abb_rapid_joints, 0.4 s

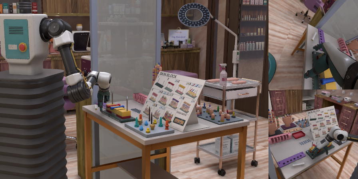R joints -16 22 119 32 -65 -15, 350 -260 51, -1 2 -100, 91 42 0, 96, tips 15 -12 123, 24 106 124, 7 106 126, -10 40 66, -22 39 60. Torso joints 438. Base. Camera -1687 -1109 588, 94 29 -19, 30 -95 0
MoveAbsJ [-16.4,22.3,119.2,32.2,-65.1,-15.0], vmax, fine, tool0;
g_MoveTo 96.0;
Set_thumb [15.2,-12.1,122.9];
Set_index [23.8,105.6,124.3];
Set_middle [6.8,106.3,125.7];
Set_ring [-9.8,40.1,66.2];
Set_little [-21.5,39.1,59.9];
Set_torso [438.0];
Set_base [0.0,0.0,0.0];

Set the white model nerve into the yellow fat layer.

MoveAbsJ [-15.9,22.1,118.8,32.2,-65.4,-15.2], vmax, fine, tool0;
Set_thumb [15.1,-12.4,123.5];
Set_index [24.1,105.5,123.8];
Set_middle [6.8,106.5,125.7];
Set_ring [-9.9,40.1,66.3];
Set_little [-21.4,39.1,60.0];
Set_base [27.5,-3.4,7.4];
